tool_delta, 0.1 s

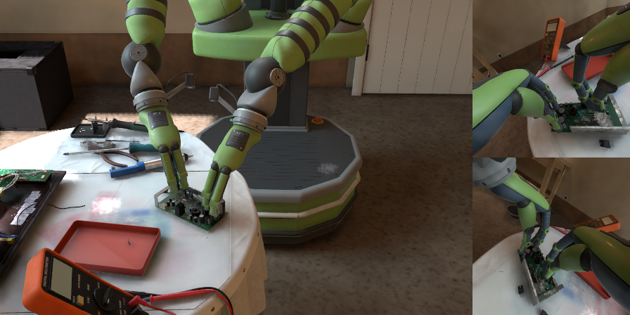R -124 549 802, 13 99 -8, 20 -10 -97, 0, tips 15 38 146, 23 49 144, 6 48 144. L -48 563 761, -24 97 -2, 26 8 96, 24, tips 14 -19 147, 24 -55 146, 6 -61 143. Camera 604, -1 52 85, 100 2 0

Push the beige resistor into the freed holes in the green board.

R504499504495495501500t500500499i499498499m500500500 L498501506500500500485t504462497i493532483m500513494
